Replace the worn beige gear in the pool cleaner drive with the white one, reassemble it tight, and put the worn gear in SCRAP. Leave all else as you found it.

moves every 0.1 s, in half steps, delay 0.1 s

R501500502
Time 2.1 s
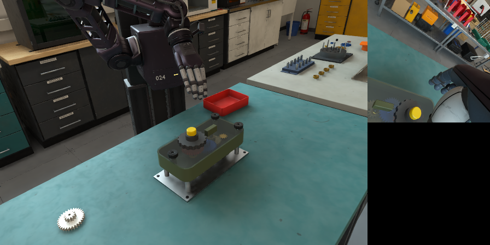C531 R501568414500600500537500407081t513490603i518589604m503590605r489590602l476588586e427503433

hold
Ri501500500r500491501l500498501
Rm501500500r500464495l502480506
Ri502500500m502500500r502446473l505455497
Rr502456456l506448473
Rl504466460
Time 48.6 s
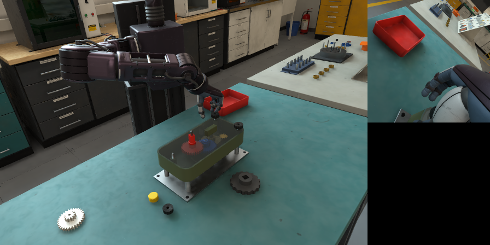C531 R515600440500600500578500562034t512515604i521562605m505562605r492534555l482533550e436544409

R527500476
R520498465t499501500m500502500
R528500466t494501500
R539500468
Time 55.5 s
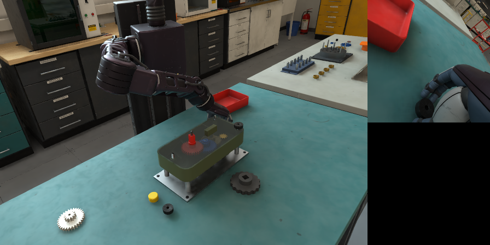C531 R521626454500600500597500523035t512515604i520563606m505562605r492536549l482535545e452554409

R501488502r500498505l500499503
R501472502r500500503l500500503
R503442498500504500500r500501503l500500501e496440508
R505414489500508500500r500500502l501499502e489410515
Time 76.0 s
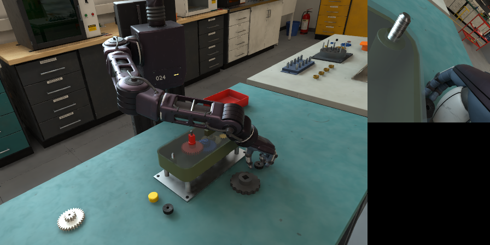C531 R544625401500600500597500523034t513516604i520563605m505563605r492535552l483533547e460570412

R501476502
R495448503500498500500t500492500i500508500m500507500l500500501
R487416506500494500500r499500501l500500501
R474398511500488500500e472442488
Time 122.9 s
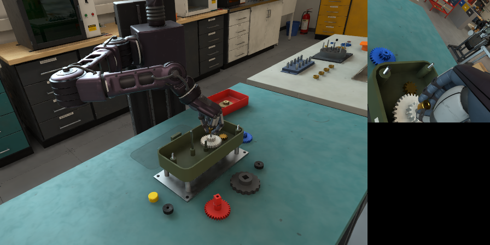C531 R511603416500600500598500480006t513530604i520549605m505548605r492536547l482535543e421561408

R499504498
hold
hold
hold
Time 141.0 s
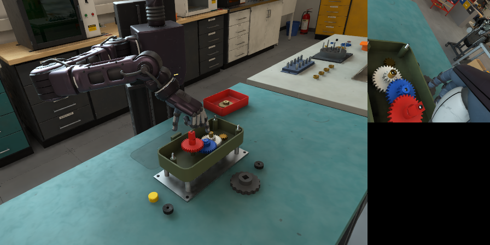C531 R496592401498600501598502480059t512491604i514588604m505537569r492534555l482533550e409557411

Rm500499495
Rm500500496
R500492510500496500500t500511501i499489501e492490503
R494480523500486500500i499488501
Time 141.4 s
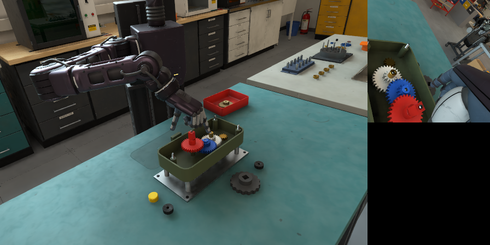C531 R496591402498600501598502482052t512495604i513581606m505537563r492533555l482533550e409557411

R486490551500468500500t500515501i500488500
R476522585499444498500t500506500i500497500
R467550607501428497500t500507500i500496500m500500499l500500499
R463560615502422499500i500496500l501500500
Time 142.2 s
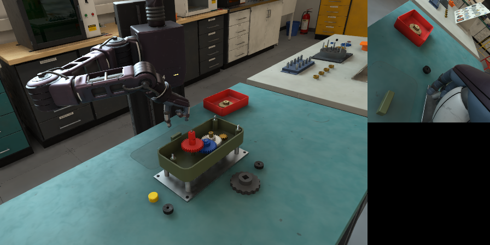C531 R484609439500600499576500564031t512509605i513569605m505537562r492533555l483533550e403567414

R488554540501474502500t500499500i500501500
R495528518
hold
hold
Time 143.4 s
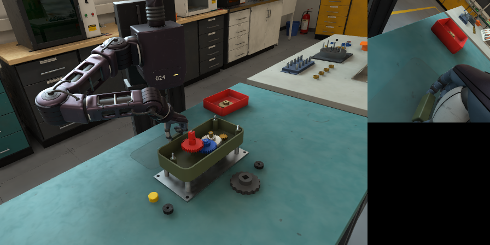C531 R483624442500600500569500573025t513513605i512565605m505537563r492533555l483533550e404576415

Rt500499500i500499500
Rt501504499i501495499m500500499l500500499
Rt501509499i501491499m500500497r500500498l500500498
Rt501513498i501488498
Rm500500497r500500497l500500498
Rt500513498i501487498m500500497l501500498
Rr500500498
Rm500500497r500500498l500500498
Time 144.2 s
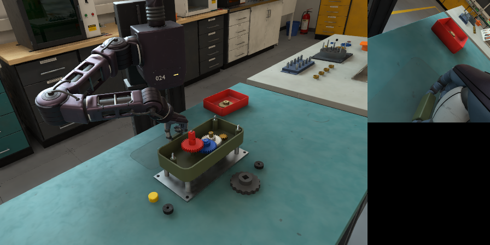C531 R483624442500600500569500572023t512514604i512564605m506537557r492533551l483533547e404577415

Rr500500498l500500498
R501490502
R501476502t501513498m500500498r500500498l500500498
R501448502
R503422501
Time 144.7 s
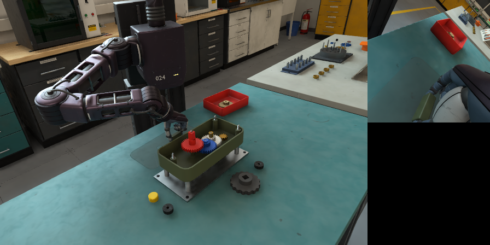C531 R483622442500600500569500572024t512514604i512564605m506537555r492533549l482533545e403574415

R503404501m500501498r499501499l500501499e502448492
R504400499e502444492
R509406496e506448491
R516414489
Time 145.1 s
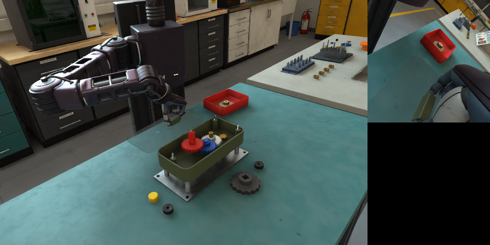C531 R483603442500600500569500572024t513514604i512564605m506538553r491534548l482534543e404564413

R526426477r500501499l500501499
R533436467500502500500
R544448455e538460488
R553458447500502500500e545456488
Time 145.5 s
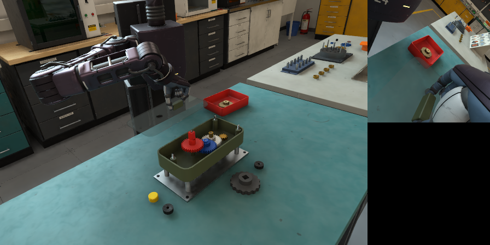C531 R489588435500600500569500572012t513522603i513555604m506538553r492535547l482535543e411557411

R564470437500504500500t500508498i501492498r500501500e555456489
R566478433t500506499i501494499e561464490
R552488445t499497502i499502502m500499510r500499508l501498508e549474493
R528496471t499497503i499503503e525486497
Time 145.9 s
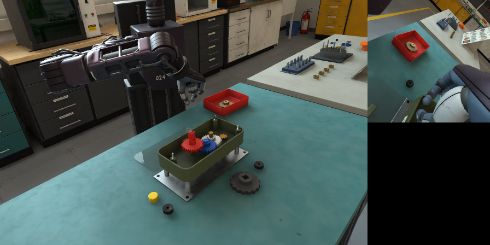C531 R501583422500600501571500571001t513529602i514548603m506537555r492535549l482534544e422549409

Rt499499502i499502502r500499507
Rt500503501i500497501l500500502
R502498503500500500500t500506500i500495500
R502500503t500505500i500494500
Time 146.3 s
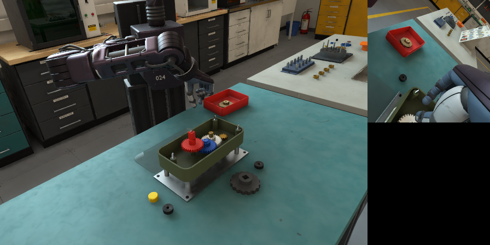C531 R502583421500600500571500571001t513529605i513549606m506537563r492534555l482533550e423549409

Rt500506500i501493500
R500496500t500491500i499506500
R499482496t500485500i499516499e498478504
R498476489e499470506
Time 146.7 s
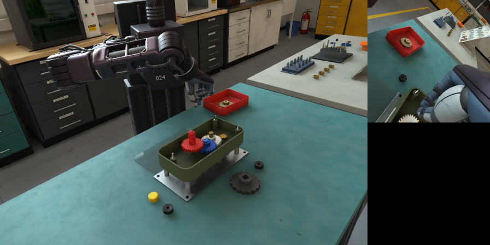C531 R502582421500600501571499571001t513529605i513547606m506537563r492534555l482533550e423548409

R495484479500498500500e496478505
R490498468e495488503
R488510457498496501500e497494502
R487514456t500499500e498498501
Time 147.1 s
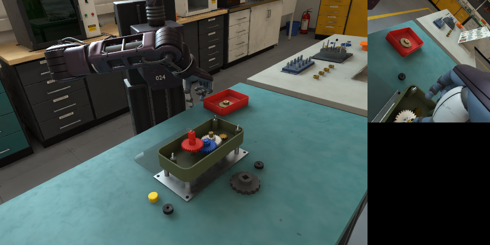C531 R500580414500600501570499572019t513517605i513562605m506537563r492534555l482533550e422544410

R487518456498496501500e500500500
R487520456e500500500
R489522459500496500500e502506499
R492526467e505512497
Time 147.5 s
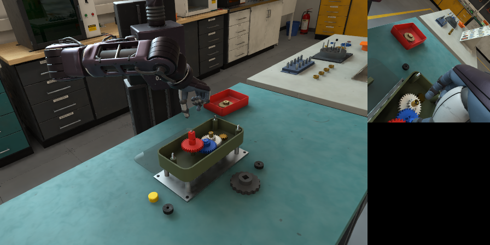C531 R497584405500600501568500573020t512517605i513562605m506537563r492534555l482533550e423545410

R494534477
R497542488
R499550496
R500550500497500499500t500506500i500496500
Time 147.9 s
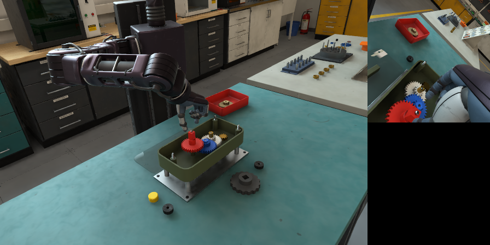C531 R497592402500600501567499574020t512517605i513562605m506537563r492534555l482533550e423549409

R501536502
R502516503i500496500
R502504503t500505500i500496500
Rt500504500i500496500
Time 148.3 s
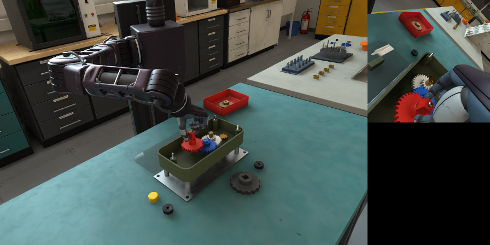C531 R497597401500600500567500574012t513522605i513558605m506537563r492534555l482533550e423552408

Rt500504500i500496500
Rt500505500i500496500
Rt500505500i500496500
Rt500505500i501496500
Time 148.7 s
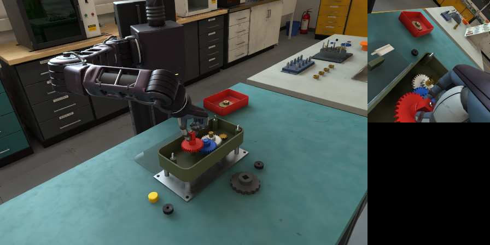C531 R497598402500600500567500574005t513527605i513553605m506537563r492534555l482533550e423552408

Rt500500499i501495500
R502498503500494500500t500504498i500498499m500500499
R502498503500486500500t501509497i501494498m500500498r500500499l500500499e512492499
R502502503500486500500t501514496i501490496m500500497r500500497l500500498
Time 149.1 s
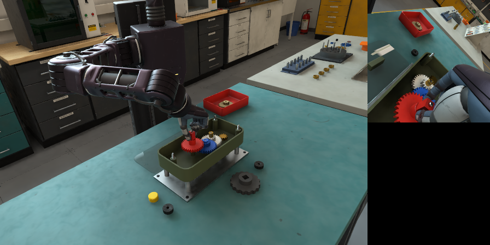C531 R497597402500600500564500577003t513528604i513551605m506537562r492534555l482533550e424551408

R499504503500492500500i502489496l501500498e506486501
R501508504m500500497l501500498
R502508503r500500498l501500498
R502510503t502512496m500500497r500500498
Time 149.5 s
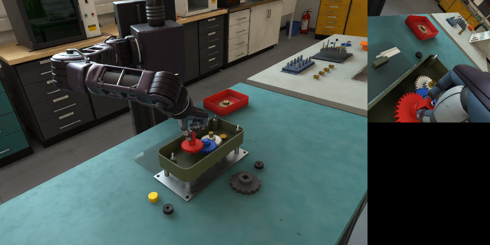C531 R497599402500600500561500579002t512529604i513551605m506537559r492534552l483533548e425550408

R502510503r500500498l500500498
hold
R501502504m500500497r500500498l500500498
hold
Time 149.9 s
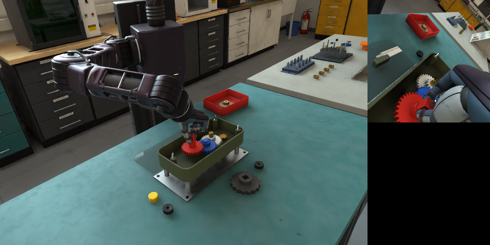C531 R497600402500600500561500579002t513529604i514550605m506537556r492534550l482533546e425551408

hold
Rt501508498i501494498
Rt500501500i500499500m500500501
Rt500498500i500502500r500500501l500500501
R501500502t500496500i500504500
Rt500491500i500508500m500500502
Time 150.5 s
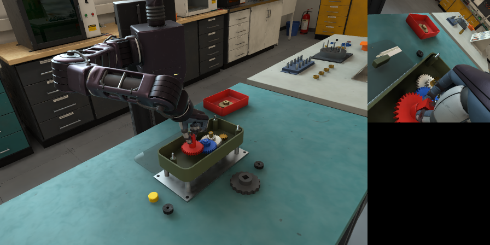C531 R497600402500600500561500579005t512527605i514552605m506537555r492534550l482533545e425551408

R501498502t500487499i499512500m500501503r500500502l500500502
Rt500490499i499509500m500500505r500499502l500500503
Rt500494500m499500505r500500502
Rt500498500m499499504r500500502l500500502
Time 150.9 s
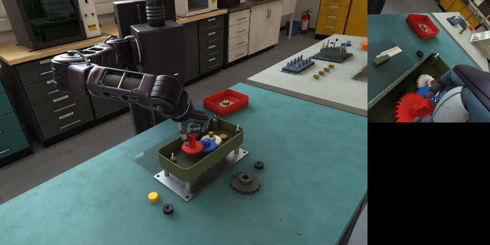C531 R497600402500600500561500579022t512515604i513563605m506537559r492533552l482533548e425551408

Rm499500504r500500502
Rm500500504l500500502
R499500503m500500504r500500502
R499486503
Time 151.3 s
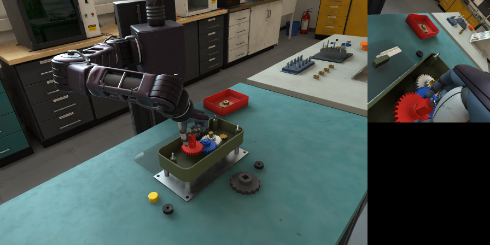C531 R497600402500600500561500579023t512515604i513564605m505536563r492533555l482533550e425551408

R499452503
R499434513t500493500i500507500r500501501
R493450536500502500500m500500499e480468509
R487490562498506501500e459482511
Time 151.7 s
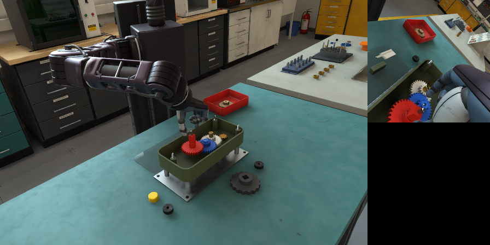C531 R496591406500600500562500578031t512509604i513570605m505536564r492534556l482533550e423546409

R478534588500512500500m500500498e443498512
R474562607500514500500
R472574614502514499500
R474576607502514499500
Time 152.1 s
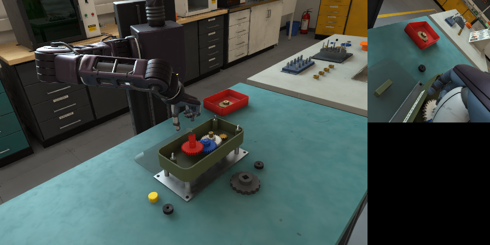C531 R490602426500600499569500572033t512508604i513571605m505536562r492534556l482533550e412547411

R482576580502510499500e481520504
R489566551501506502500
R497538524
hold
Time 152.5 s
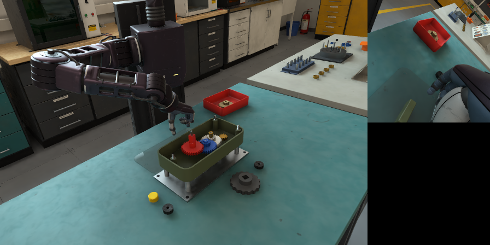C531 R488613435500600500572500569033t512508604i513571605m505536562r492534556l482533550e410550412

hold
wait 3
R500500500
hold
hold
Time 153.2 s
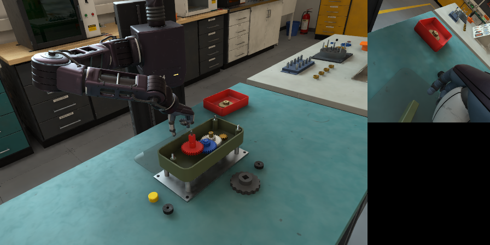C531 R488613435500600500572500569033t512508604i513571605m505536562r492534556l482533550e410551412

R503500501
hold
hold
R497520507494502495500
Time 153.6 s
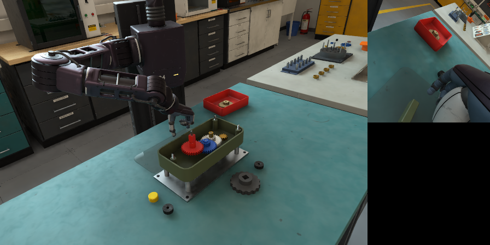C531 R488613434500600500572500569033t512508604i513571605m505536562r492534556l482533550e410551412

R496538508492502491500
R495548506493500493500
R499544503t500506500i500494500
R503532501
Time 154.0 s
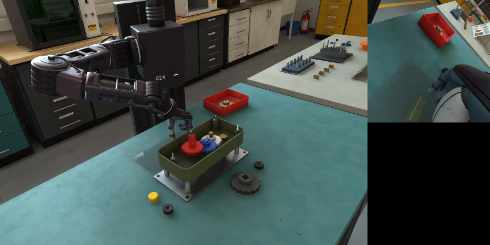C531 R487620435504600496572500569033t512508604i513571605m505536562r492534556l482533550e409555411

R503516501
R501506502t500504500i500495500
Rt500504500i500500501
Rt501502500i501497500r500500499
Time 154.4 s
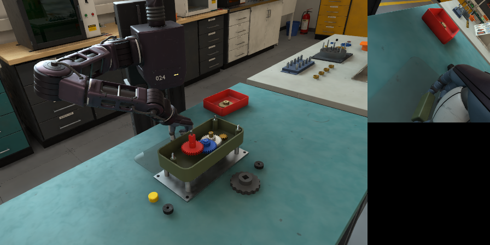C531 R487624435504600496572500569025t512514604i512566606m505536562r492534556l482533550e410556411

Rt501507499i501492499m500500498r500500498l501500498
Rt501509499i501488498m500500497r500500497
hold
Rt501510498i501489498m500500497r500500498l501500498
Rr500500498
Rt501511499m501500497r500500498l500500498
R499492503503500501500r499500498l500500498
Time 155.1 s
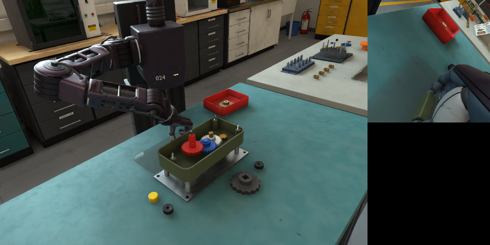C531 R487624435504600496572500569023t512514604i513564605m505536558r492534552l483533547e410556411

R497478507506500505500
R492462510507500507500m500500497r500500498l500500498e495474503
R488446518
R485432520
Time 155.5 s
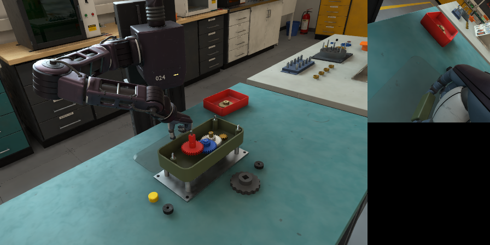C531 R486619436501600499572500569024t512514605i513564605m506536555r492534550l482533545e409552412

R484424519m500501499r500501498l500501499
R491418511
R499416506501500502500e487460513
R509418496e500460510
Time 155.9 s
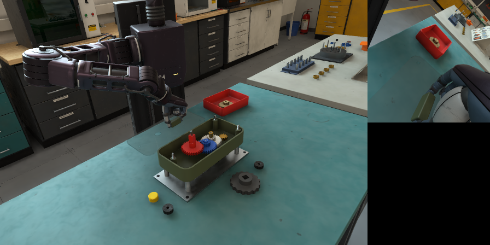C531 R483602439501600500572500569024t513514605i513564605m506537553r492535548l482534544e404545415

R520426484e511464505
R533440470m500501499r499501499l500501499
R545450457
R555458450
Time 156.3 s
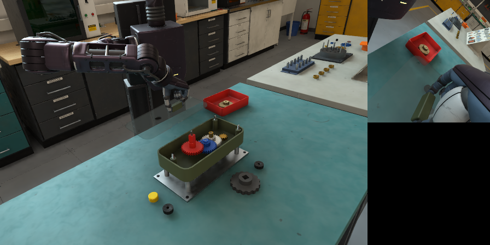C531 R488590435500600500572500569024t513514605i513564605m506538553r492535547l482534543e409540415

R559464445
R559466445e559488486
R558468446e558488489
R552480452e555494492
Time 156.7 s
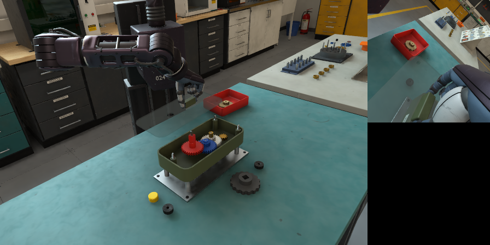C531 R499582424500600501572499569024t513514605i513564605m506538552r491535547l482535543e420538412

R543500461e548504492
R532520473
R520538484
R510540493
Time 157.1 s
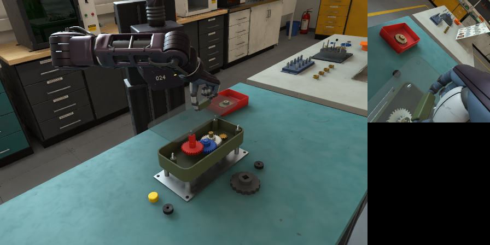C531 R507585416500600501572499569024t513514605i513564605m506538552r491535547l482535543e428540410

hold
hold
R501498504
hold
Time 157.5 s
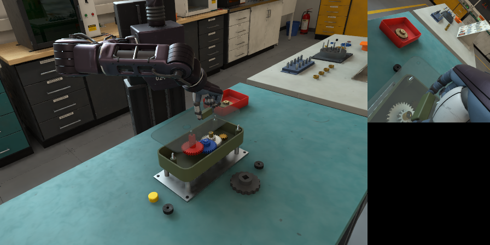C531 R508588415500600500572500569024t513514605i513564605m506538552r491535547l482535543e428542410

hold
hold
hold
R501498504
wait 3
R513500491495498503500
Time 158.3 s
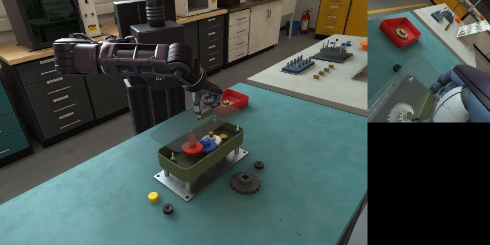C531 R508588415500600500572500569024t513514605i513564605m506538552r491535547l482535543e428542410

R525506483492498506500
R523518487
R509528496
R501534502e501512497
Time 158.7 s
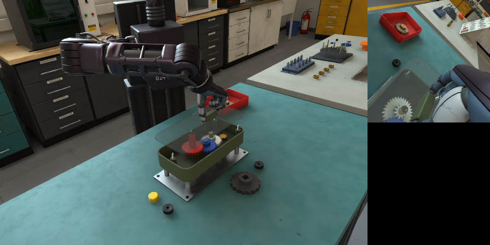C531 R511591413498600497571504570024t513514605i513564605m506538552r491535547l482535543e433543409

R499534503e501510497
R502526503
R502516503
R501508502
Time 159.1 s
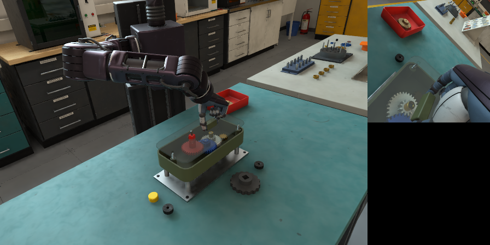C531 R511597413498600497572504570024t513514605i513564605m506538552r491535547l482535543e433545409

R499506503
R499504503
hold
hold
